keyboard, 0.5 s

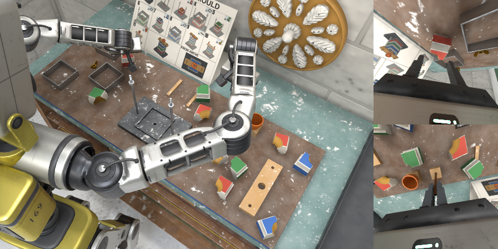R 166 895 695, 0 100 -1, -82 0 58, 7. L -221 942 942, -8 81 58, -99 0 -14, 58. Base. Camera 1893, 0 84 54, 100 0 0

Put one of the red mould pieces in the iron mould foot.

R> r19 x7
